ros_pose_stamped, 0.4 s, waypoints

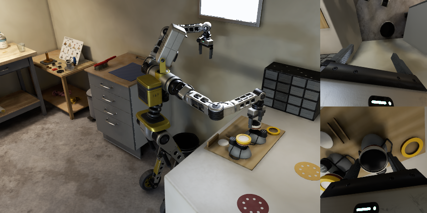R 365 -560 116, 1 0 -100, 100 7 1, 75. L 443 49 372, 0 0 -100, 0 100 0, 110. Base. Camera -899 -1607 1160, 43 75 -50, 86 -51 -4
right_pose: {position: {x: 0.3648, y: -0.5599, z: 0.1164}, orientation: {x: 0.683, y: 0.731, z: 0.001, w: 0.003}}
right_gripper: {position: 0.0752}
left_pose: {position: {x: 0.4429, y: 0.0489, z: 0.3722}, orientation: {x: 0.000, y: 1.000, z: -0.001, w: 0.001}}
left_gripper: {position: 0.1100}
base: {forward: 0.0000, left: 0.0000, turn_left: 0.000}

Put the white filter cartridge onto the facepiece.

right_pose: {position: {x: 0.3646, y: -0.5598, z: 0.0992}, orientation: {x: 0.926, y: 0.377, z: -0.001, w: 0.000}}
right_gripper: {position: 0.0655}
left_pose: {position: {x: 0.4439, y: 0.0469, z: 0.3721}, orientation: {x: 0.000, y: 1.000, z: 0.000, w: 0.000}}
